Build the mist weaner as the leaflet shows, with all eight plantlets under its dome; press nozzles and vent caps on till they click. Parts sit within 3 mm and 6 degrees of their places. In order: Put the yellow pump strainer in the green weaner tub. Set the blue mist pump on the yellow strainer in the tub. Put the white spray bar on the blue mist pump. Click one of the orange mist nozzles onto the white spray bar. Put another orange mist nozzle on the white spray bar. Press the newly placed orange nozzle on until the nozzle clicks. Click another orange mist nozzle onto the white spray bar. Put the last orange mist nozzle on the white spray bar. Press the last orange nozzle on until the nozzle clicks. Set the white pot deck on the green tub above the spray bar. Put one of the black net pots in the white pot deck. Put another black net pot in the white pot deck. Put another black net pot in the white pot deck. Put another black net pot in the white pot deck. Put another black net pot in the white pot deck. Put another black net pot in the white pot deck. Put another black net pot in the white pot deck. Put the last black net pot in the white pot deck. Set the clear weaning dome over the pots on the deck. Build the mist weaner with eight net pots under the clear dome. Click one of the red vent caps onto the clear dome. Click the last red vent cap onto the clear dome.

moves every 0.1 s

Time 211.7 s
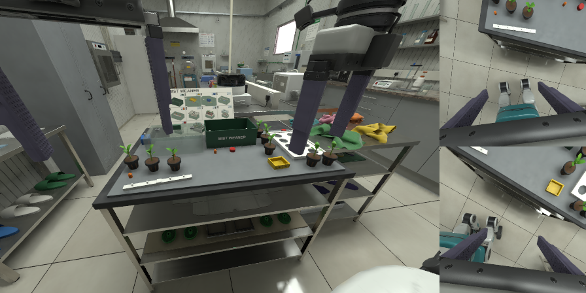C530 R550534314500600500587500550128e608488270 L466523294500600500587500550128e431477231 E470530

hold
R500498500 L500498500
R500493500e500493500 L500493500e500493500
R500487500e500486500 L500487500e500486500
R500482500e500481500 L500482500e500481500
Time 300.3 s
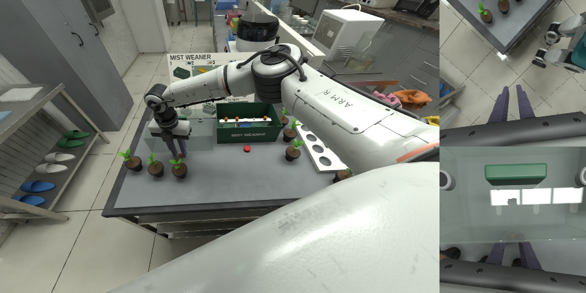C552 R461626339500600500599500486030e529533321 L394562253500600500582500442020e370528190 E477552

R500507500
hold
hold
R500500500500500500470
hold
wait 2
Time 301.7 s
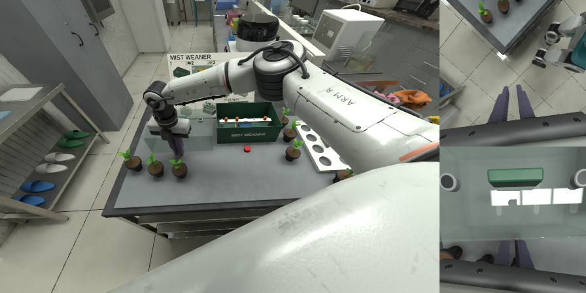C552 R461621339500600500599500486012e530531321 L394562253500600500582500442020e370528190 E477552

R501451500
R505450503e509472500
R512454506e513472500
R526468512
R540483519
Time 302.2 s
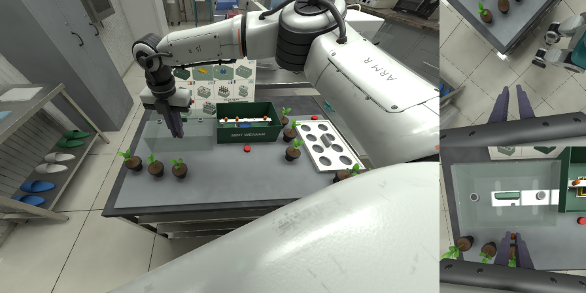C551 R467597342500600501599500486012e538517322 L394562253500600500582500442020e370528191 E477552

R547493524
R548498524
R547501523
R547501524
R548500524
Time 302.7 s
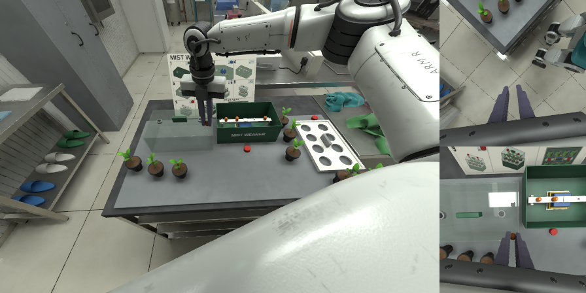C552 R493595355500600500599501486012e561516324 L394562253500600500582500442020e370528190 E477552

R548500524e534499497
R547501524
R546502524
R547505523
R548507523
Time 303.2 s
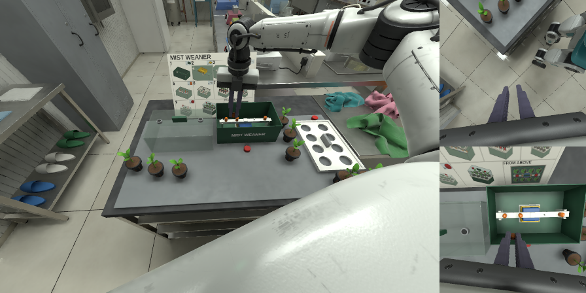C552 R519596367499600500599501486012e578518322 L394562253500600500582500442020e370528190 E477552

R547508523
R545507523
R538506520e512502496
R529504515
R516502508501501499500
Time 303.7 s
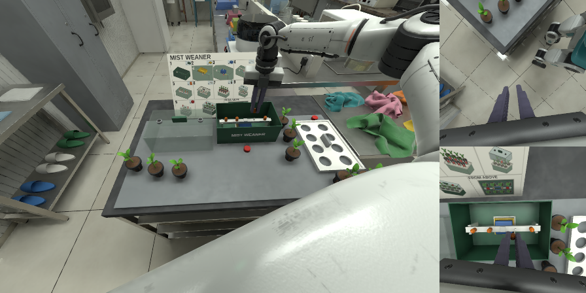C552 R542600378500600500599500486012e587521320 L394562253500600500582500442020e370528190 E477552

R505501502
R500500500500500500500
hold
hold
R499509500
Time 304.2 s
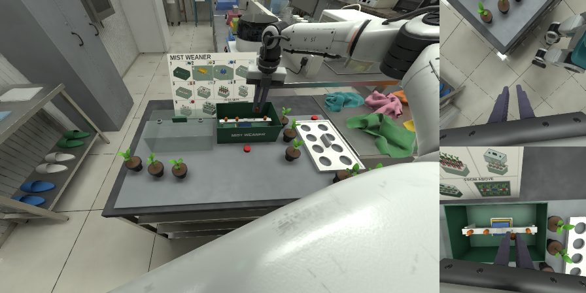C552 R543600379500600500599500486012e588522319 L394562253500600500582500442020e370528190 E477552

R498517499
R498520500
R499519500
R500512500
hold
